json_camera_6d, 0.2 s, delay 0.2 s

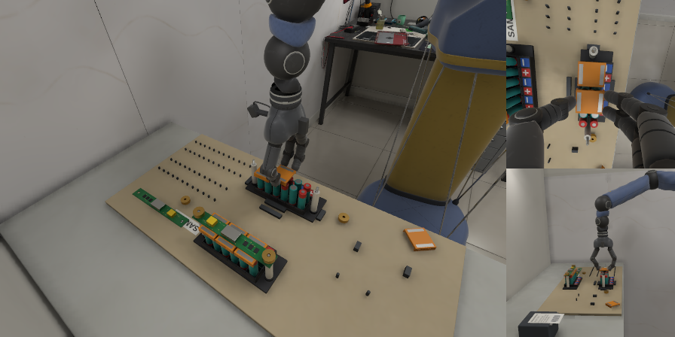R 73 3 607, 6 73 68, 58 -58 57, 46, tips 0 -36 177, 15 32 178, -15 32 178. Base. Camera 529, -5 -74 -67
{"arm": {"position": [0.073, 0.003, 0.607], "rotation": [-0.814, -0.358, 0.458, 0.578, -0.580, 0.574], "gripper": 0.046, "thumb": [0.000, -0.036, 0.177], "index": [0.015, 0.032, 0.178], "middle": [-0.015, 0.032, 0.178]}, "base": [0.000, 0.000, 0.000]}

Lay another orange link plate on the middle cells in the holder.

{"arm": {"position": [0.073, 0.004, 0.608], "rotation": [-0.814, -0.357, 0.459, 0.577, -0.588, 0.566], "gripper": 0.031, "thumb": [0.000, -0.030, 0.176], "index": [0.015, 0.028, 0.177], "middle": [-0.015, 0.029, 0.177]}, "base": [0.000, 0.000, 0.000]}
